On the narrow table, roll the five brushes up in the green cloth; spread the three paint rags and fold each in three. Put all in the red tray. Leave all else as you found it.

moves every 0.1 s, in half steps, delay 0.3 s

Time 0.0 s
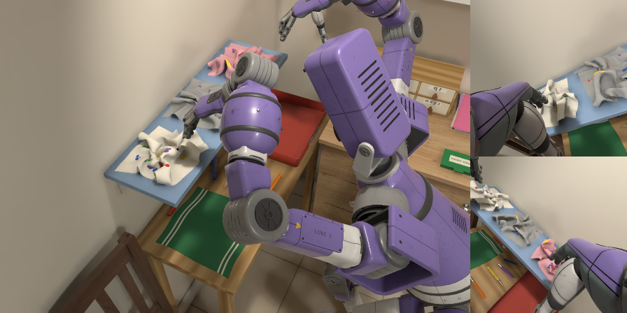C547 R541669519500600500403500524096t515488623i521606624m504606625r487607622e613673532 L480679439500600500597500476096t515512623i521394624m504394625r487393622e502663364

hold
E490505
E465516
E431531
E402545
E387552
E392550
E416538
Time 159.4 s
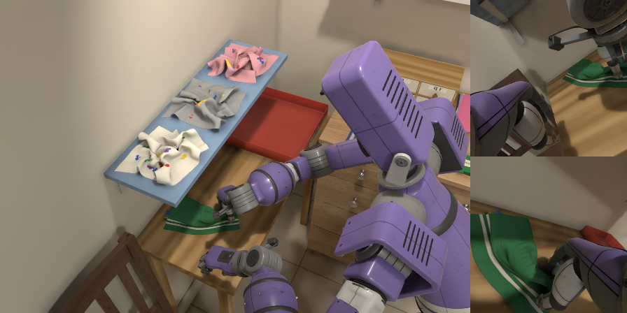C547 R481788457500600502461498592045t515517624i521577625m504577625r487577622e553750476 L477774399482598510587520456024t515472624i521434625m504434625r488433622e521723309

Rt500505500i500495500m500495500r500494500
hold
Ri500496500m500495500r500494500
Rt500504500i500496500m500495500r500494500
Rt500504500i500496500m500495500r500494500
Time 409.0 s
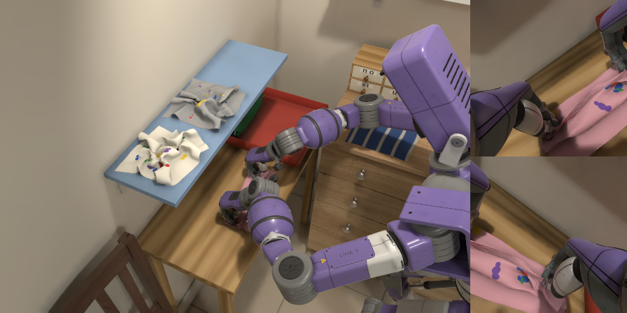C547 R506785493500600500411500546000t516545622i521557625m504554624r488552622e597734514 L488785453500600500589500455000t512455624i523454624m504445627r487453621e525727368

R503496498502500503500 L505494497502500503500
R510486494505500511500 L513484494505500511500
R518480491508500516500 L519478493507500515500
R521480492509500515500 L521478492509500515500
R519486493509500515500 L521482489509500515500
R518490491507500515500 L520486487507500515500e506496475
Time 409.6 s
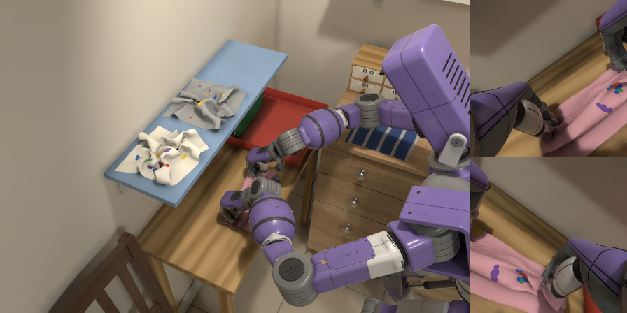C547 R507784493497600501411496546000t516545622i521557625m504554624r488552622e599734515 L489784453497600502589504455000t512455624i523454624m504445627r487453621e525727366

R520492490507500515500 L522488486507500515500
R519492493508500514500 L524488490507500515500
R518494491508500514500e515504509 L523492488507500515500
R520496490507500515500 L523492488507500515500
R520498490507500515500 L525494487508500514500
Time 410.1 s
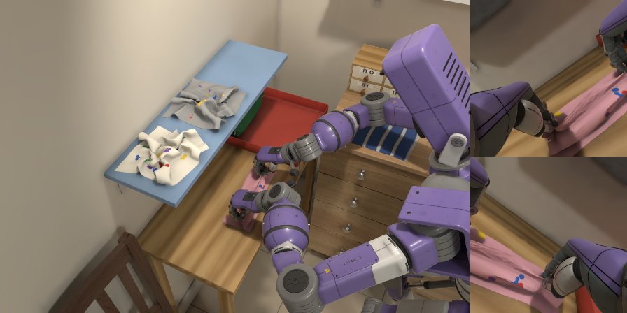C547 R512780491481598510413479545000t516545622i521557625m504554624r488552622e605737519 L494778450482598510587521456000t512455624i523454624m504445627r487453621e527727358

R521502489506500513500 L528498488507500512500
R521504492507500512500 L528504488505500511500
R521506492506500510500 L528506488506500513500
R520506490505500511500 L525508487506500513500
R520508490506500513500 L523508488505500511500
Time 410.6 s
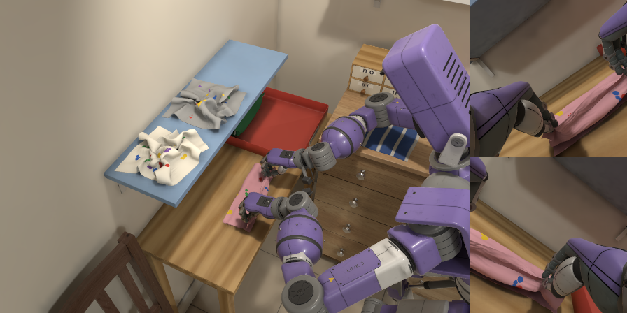C547 R517779488468593516417464543000t516545622i521557625m504554624r488552622e610740521 L501776447469594516583535458000t512455624i523454624m504445627r487453621e530730353

R515508493506500510500 L518512491505500509500
R508512498 L510516496
R502514499e500502500 L503518498
R502516499 L502520499e499502503
R497512499499500498500 L497516502499500498500
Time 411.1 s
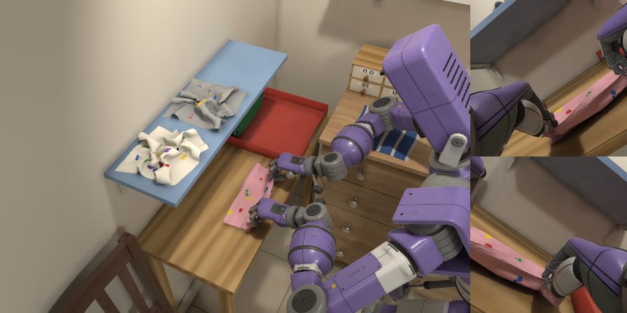C547 R522780486458588521421453540000t516545622i521557625m504554624r488552622e614744521 L507778444459589521579546460000t512455624i523454624m504445627r487453621e533734350

R494506501496500493500 L489506505497500495500
R490500506495500491500 L484502508495500491500
R485498507495500491500 L479500511494500490500
R484500508496500490500 L477500512496500490500
R484500508496500490500 L476500510496500490500
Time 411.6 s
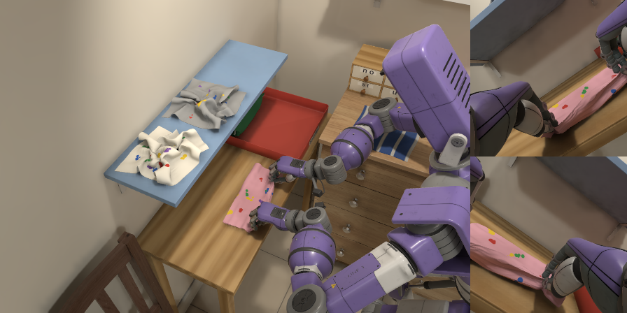C547 R522784486460589520420455541000t516545622i521557625m504554624r488552622e614745520 L506782444460589520580545459000t512455624i523454624m504445627r487453621e533734351

R483500506494500490500 L476500510494500490500
R482500509494500490500 L477502512494500490500
R480500510494500487500 L475502513495500489500
R480502510494500487500 L474502511494500487500
R479502508493500488500e482482497 L472500512493500488500e488484519
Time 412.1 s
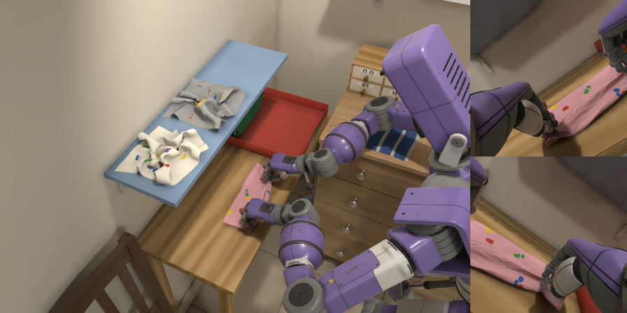C547 R518784488468593517417463543000t516545622i521557625m504554624r488552622e610742520 L501783446468593517583536458000t512455624i523454624m504445627r487453621e530732354

R480502510494500490500e482480497 L473502514493500488500e488484522
R484500508496500490500e486486497 L480502510496500490500e491490515
R492500502 L490500504
hold
hold
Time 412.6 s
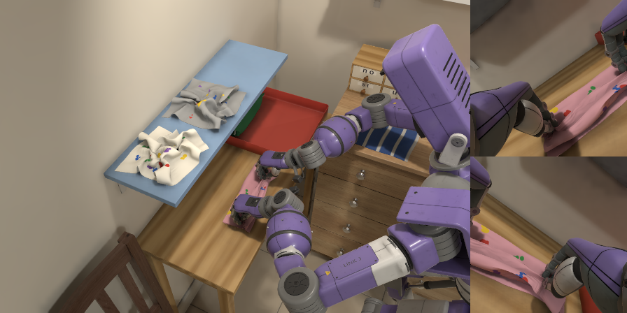C547 R513784490480597511414477545000t516545622i521557625m504554624r488552622e605738519 L493784450480597510587522456000t512455624i523454624m504445627r487453621e527729359

hold
hold
R497502502499500498500t502513495i499488496 L497504502499500498500t505480492i497509496m500511495r500499501
R493502504498500497500t501504499i500493498m500500499r500503500 L493506504498500497500t504489496i497504498m500508496r500497501
R490502504498500497500t500494502i500499500m500503501r500506500 L491504505498500497500t504504500i499494501m500499498r500492500
R491504505498500497500t499490502i500501500m500505501r500507500 L491502505498500497500t504503500i499495501m501503498r500495500
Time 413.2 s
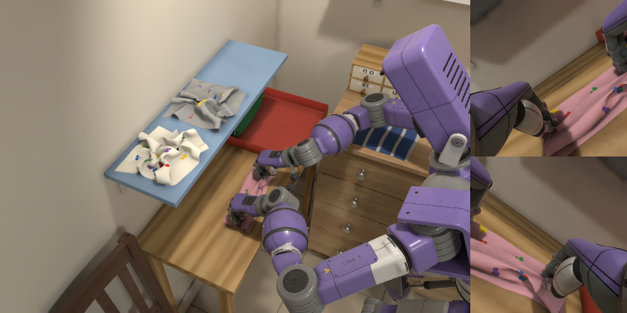C547 R512784491482598510413479545000t516545622i521557625m504554624r488552622e604737518 L492784451482598510587521456000t512455624i523454624m504445627r487453621e527729360

R491502505498500497500t499487502i500504500m500507501r500507500 L490502504498500497500t505510501i499488501m501498498r500492500
R490500504498500497500t500493501i500503500m500503501r500503500 L490502504498500497500t506507501i499492500m501501498r500497500
R490498504498500497500t500494500i500505500m500505500r500505500 L491500505498500497500t504510500i499490499m500494499r500493500
R491500505t500498500i500502500m500502500r500503500 L493500504498500497500t500503500i500497500m500497500r500497500
R493500504498500497500t500495500i500506500m500506500r500506500 L493500504t499506500i500495501m500493501r500493500
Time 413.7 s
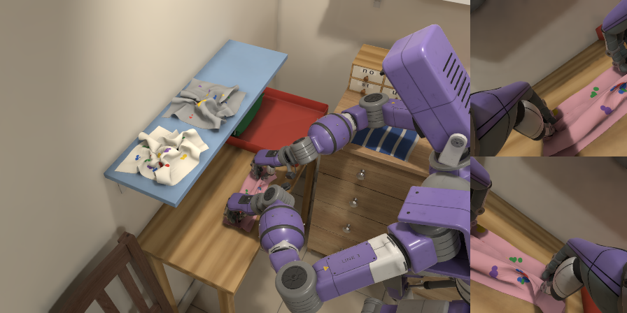C547 R510785492485599508412483545008t515536624i521558625m504559625r488559622e603737518 L490785452485599508588517455000t513460624i521446626m504445626r487446622e526728362

R493500504t500498500i500503500m500502500r500503500 L490500504501500497500t499503500r500496500
R490500504499500498500t500494500i500506500m500506500r500506500 L490500504500500496500t499508500i500493500m500491500r500491500
R490500504498500497500t500498500i500502500m500502500r500502500 L491500505498500497500t499501500i500499500m500498500r500498500
R490498506498500497500t500496500i500504500m500504500r500504500 L490498506498500497500t500505500i500495500m500495500r500494500
R487496510497500495500i500502500m500502500r500502500 L488496507497500495500t500502500i500498500m500499500r500498500
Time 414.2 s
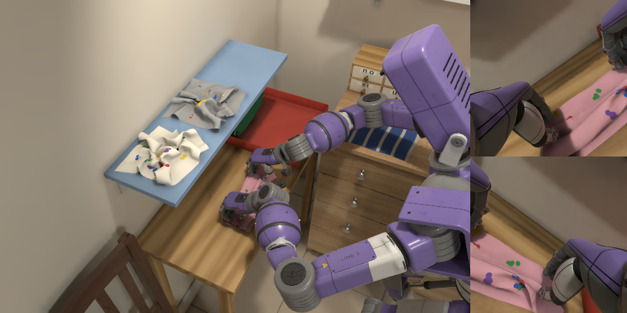C547 R507785493488599506412486545022t515529624i521565625m504565625r488566622e601736517 L488785453488599507588514455017t516470624i521437626m504437625r487437622e526728364

R487496513497500495500t500497500i500502500m500502500r500502500 L487496506497500495500t500504500i500496500m500496500r500496500
R488496512497500495500t500497500i500502500m500502500r500502500 L487496506497500495500t500501500i500499500m500499500r500499500
R487494510499500494500 L485494507497500495500t500503500i500497500m500497500r500498500
R488494512499500494500 L488494507497500495500t500502500
R491492512497500495500i500501500m500501500 L490492506499500494500t500502500m500498500r500498500
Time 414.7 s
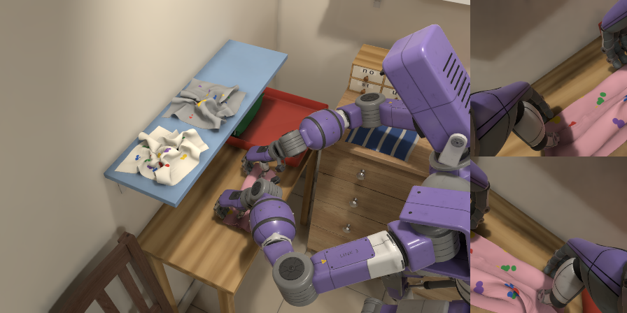C547 R504784495492600504411491546031t515524624i521570625m504570625r488570622e599734515 L485784454492600504589509455029t515475624i521431626m504431625r487430622e525727367

R495488515497500495500r500501500 L490488504499500494500t500502500i500499500
R495484515497500495500 L493484504497500495500m500499500
R495486515497500495500 L493486504497500495500
R498490508 L497492502
hold
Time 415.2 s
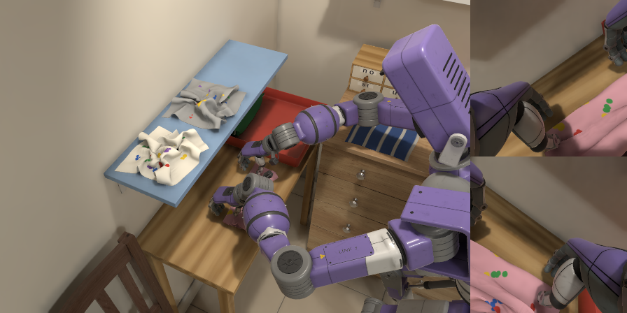C547 R502782498497600501411497546035t515522624i521572625m504572625r488572622e596731514 L482782456498600502589503455035t515478624i521428626m504428625r487428622e524725370

R500500500 L500498500
hold
R502500499t501501500i500499500r500499500 L502500499t500499500i500502500r500501500
R518502496m500499500e510496513 L509502492i500501500m500501500
R534502491t500502500i500498500m500498500r500497500 L517504485t500497500i500502500m500503500r500502500
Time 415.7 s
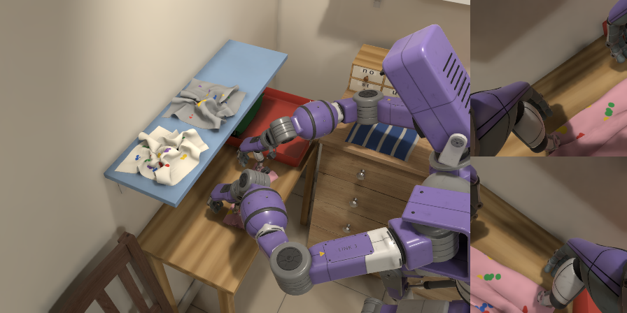C547 R502780500500600500411500546035t515522624i521572625m504572625r488573622e595730514 L482780456500600500589500455036t515479624i521428626m504428625r487427622e523724372

R540500489t500505499i500497499 L520504483t501494499i500504499m500502499
R540502489t500501500i500498500m500498500r500497500 L520504483t500498500i500502500m500502500r500503500e502494480
R540500489t500503500i500498500 L521502485t500497500i500503500m500501500
R539500490t501510498i500494499m500497499 L521502485t501490498i500506499m500503500
R525500494t500501500i500499500m500499500 L513502490t500501500i501500500m500501500
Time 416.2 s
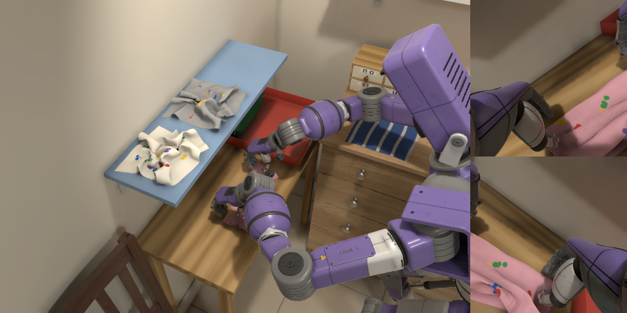C547 R509780498499600500411500546029t515525624i521569625m504570625r488570622e599730518 L485781453500600500589500455029t515475624i521432625m504430625r487430622e524724369

Rt500497501i500502500
Ri500503501 Lt499505501
hold
R497500499499500498500t499500500 L500500500499500498500i499500500
R498506501496506493500i500499500m500499500 L496506500496500493500m500501500
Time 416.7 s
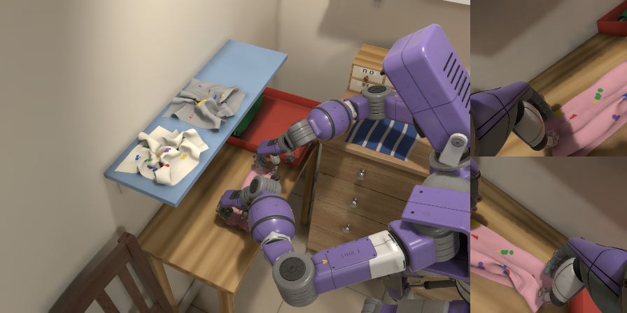C547 R515780497500600500411500546026t515527624i521568625m504568625r488569622e605732521 L488781451500600500589500455027t515474624i521433625m504432625r487432622e524724365

R497512502493512488500t500501500m501500500r500499500 L492510502494500490500m500499500r500501500
R497514502491514485500i500499500m500499500 L493512504494500487500t500495499i500503499m500501500
R497512502490516483500m500500501r500499500 L495510503493500485500t500498500i500501500m500502500
R498512504491516485500t500505499i500497499m500499500 L494510501492500486500t501495499i500503500m500502500r500501500
R499512503492514486500t500501500i500499500m500499500 L495508503494500490500t501488497i500507499m500503499
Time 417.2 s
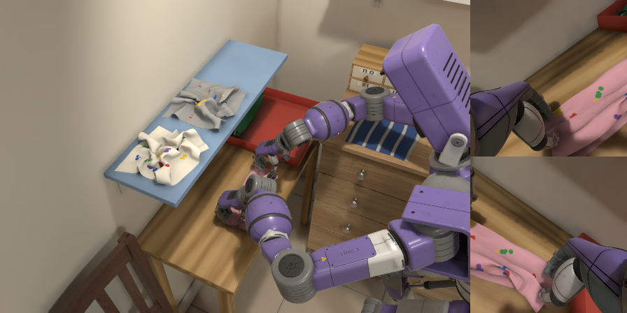C547 R515782496506600496414507551026t515527624i521568626m504568625r488568622e602732520 L488783451506600497589494455027t515474624i521433625m504432625r487432622e524724367

R498510501495508491500t500499500 L497508502496500493500t500501500i500499500m500500501
R498508501 L498508501m500500501
R500506500 L500508500m500499500
R502506499t500502500i500498500m500498500r500497500 L502506499t500501501i500501500m500502499r500502500
R502504499t501506499i500496499m500498499r500493500 Lt500496499i500503499r500506500
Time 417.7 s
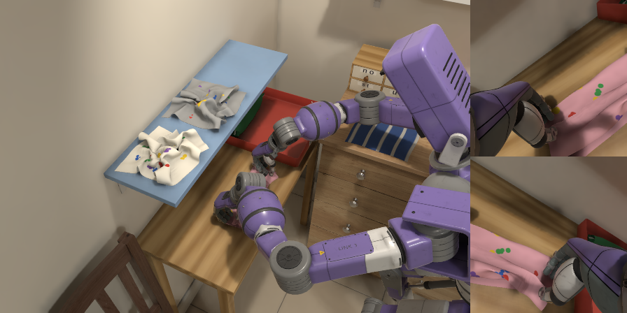C547 R515785497516598487422521559024t515528624i521566625m504567625r488567622e597732515 L487785451516598492588482455018t515467623i521436625m504434625r487433622e523724372

R503502498t501515496i499491497m500495498 L502502496t500499500i500501500m500502500r500502500
Rt502521493i499488496m500493498r500496500 Lt500499500m500500501r500504500
R503500498t501514496i500492498m500496499r500498500 L503500498t501493499i500503500m500501500
R503500498t499490504i501506503m500501502r500500499 L504500500t500498501i500504500m500504500
R505502497t499492503i500504502m500502502r500498500 L506502499t500498501i500504500m500505500r500502500
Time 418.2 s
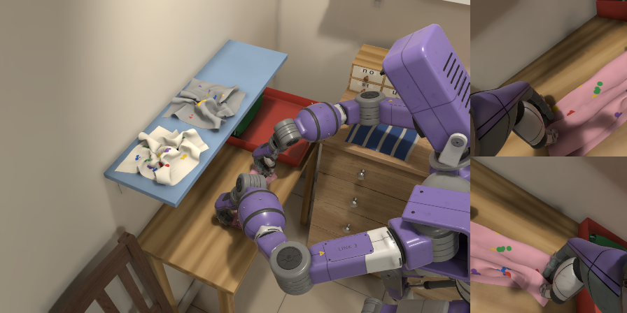C547 R515786497516598487422521559014t516534623i521561624m504564624r488562622e598732515 L487786451516598492588482455018t515469623i521436625m504436625r487437622e523724372

Rt500503500i500498500m500498500r500497500 Lt499499501i500504500m500505500
R503500498t502517494i499489497m500493498r500496500 L503500498t500496499i500502500m500501500r500504500
R502500496t502519493i499489496 L503502498t501488496i500506498m500503498r500505500
R504502495i500491497m500495498r500497500 L503502498t500496500i500503500m500505500
R505502497t502514494i500490496 L503502498i500502501m500504501r500506500
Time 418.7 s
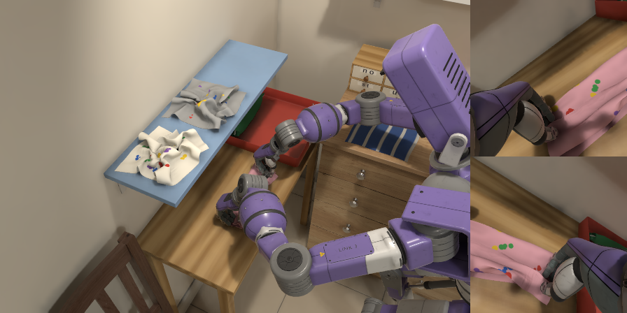C547 R516786496516598487422521559009t515537623i521560625m504561625r488559622e598733516 L488786451516598492588482455011t515466624i521440625m504440625r487440622e523724371

Rm500496499 L505502497t499502502i500501501m500503501r500506500
R502500499r500499500 Lt500498501i500504500m500505500r500506500
Ri499489496 Lt500496500i500505500m500505500r501505500
Rt502514494r500499500 Lt500495500i500505500m500505500
Lt500494499i500505499m500505499
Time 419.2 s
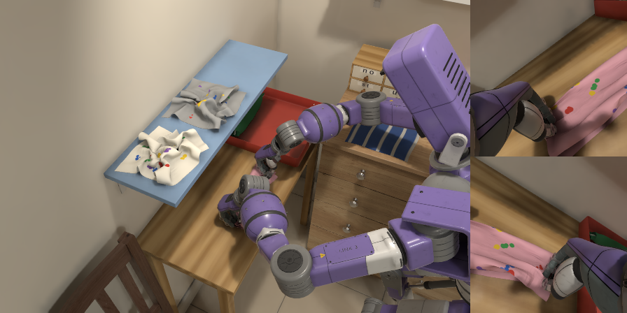C547 R517787495516598487422521559000t515544622i521557624m504555624r488554622e599733516 L489787450516598492588482455000t515461624i521445625m504446625r487450622e524724370

Rr500499500 Lt500494499i500506498m500504499
Ri499488496m501496499 Lt501490497i500506498m500504498
Lt502481493i499510496m501506497
Rt502515494 Lt503475488i498515494m501508495
Rm500496498r500499500
Ri499488495
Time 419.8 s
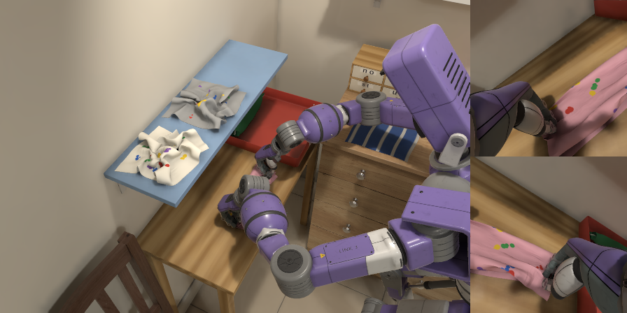C547 R517786495516598487422521559000t515544622i521557625m504554624r488553622e599733516 L489787450516598492588482455000t515458625i521449626m503451626r488453622e524725370

Rt502516493 Lt504477490
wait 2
R498496501504498502500e498492504 L498496501502500503500
R495490503506496506500 L498490501503500505500
R495486503504496507500 L498486501504500507500
R495486503504496507500 L498488501504500507500
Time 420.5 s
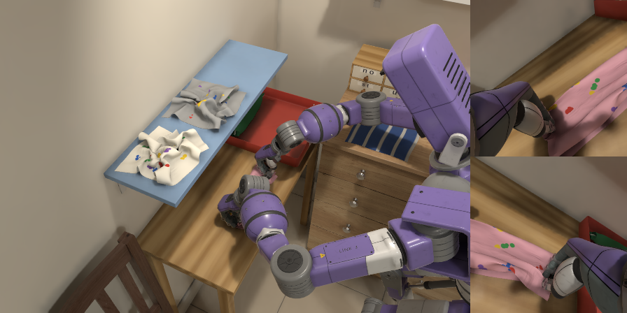C547 R517786495516598487422521559000t515544622i521557625m504554624r488552622e599733516 L489787450516598492588482455000t514457624i517448626m503452625r488453622e524724370

R495488503505494509500 L497490502504500507500
R495490503505494509500 L498490501503500505500e499490494
R497494502 L500494500502500503500
hold
hold
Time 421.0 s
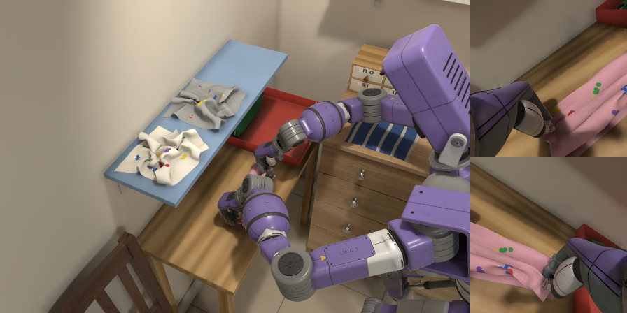C547 R516784496511599492419514557000t515544622i521557625m504554624r488552622e600731518 L489784450510599495589488455000t514457624i517448626m503452625r488453622e524724368

hold
hold
R497496507503496505500 L497498499500498504500
R494492513506492510500 L496496500504496510500
R492492514507490512500 L497494502505496511500
R492494514507490512500 L497496502505496511500
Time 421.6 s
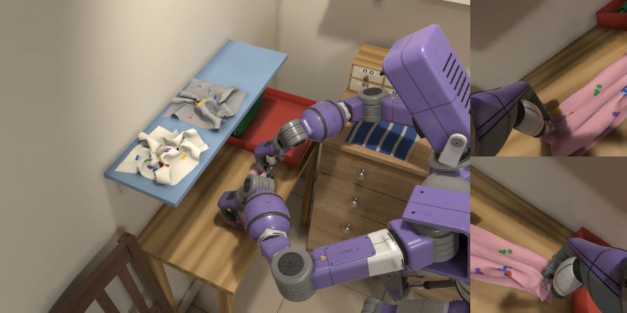C547 R515783496509599494418511556000t515544622i521557625m504554624r488552622e600731518 L488783450508600496589491455000t514457624i517448626m503452625r488453622e524723368

R490496513507488512500 L497498502506496510500t505477490m501504498
R488498512506488510500 L496498500506496510500
R487502510505492511500 L494500501505498511500t501500500i504502499m500496501r499498500
R487506510505496511500 L495504503505500511500t501499500i504503499r500496500
R485508509505496509500 L495508503504500510500t501495498i503505498m500498500
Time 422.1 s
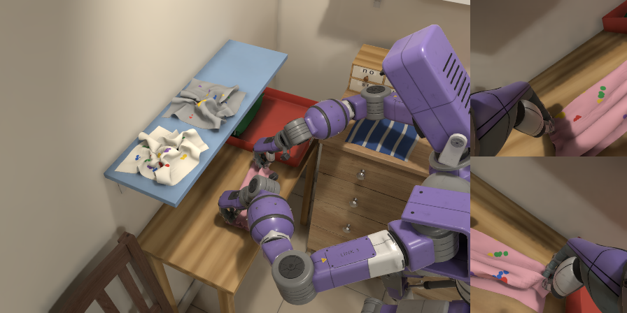C547 R513781500499600500413499549000t515544622i521557625m504554624r488552622e604731521 L487782451499600500591500458000t513456624i517448626m504454624r488453622e524724366

R485510509505496509500 L494510501504500510500t501487495i500510496m500501499
R485512509505496511500 L492510502505500509500t501491497i499507498m500501500
R486512508504496510500 L492510502505500509500t500497499i499504499m500499501
R493508504503496505500 Lt500498499i500504499
Lt500499499i500503499
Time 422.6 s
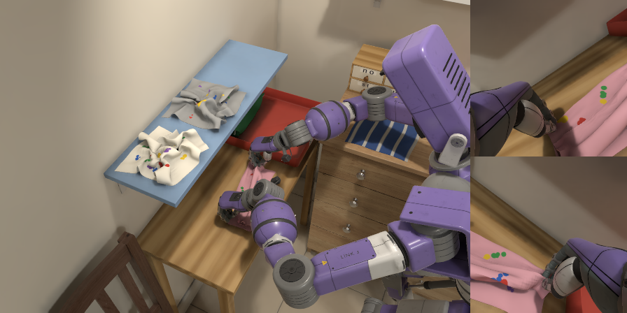C547 R509782503490599505410489543000t515544622i521557625m504554624r488552622e605733521 L485783452490599504591511459000t515457624i521448626m504451624r488450622e525726365

R500500500 Lt500492497i499507497m500503499r500504499
Lt501484494i498512496m500506498
Lt503476490i498516493m501507497
Lt501488496i499509497m501501499r500498500
Lt501498499i501503499m500498500r500496500
